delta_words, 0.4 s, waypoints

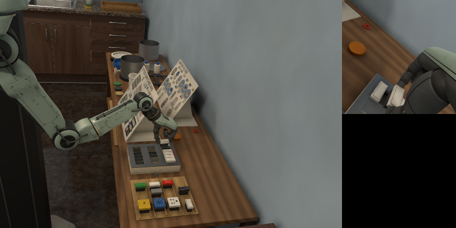R 66 826 1197, 2 100 1, 95 -2 30, 23, tips 20 26 149, 20 84 150, 8 53 77, -13 49 69. Base. Camera 927, 6 49 87, 99 -12 0

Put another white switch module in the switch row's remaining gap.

R right 13 down 9 away 8 cw 4 close 15t501520496i503480495m500502498r500502498 B500500500
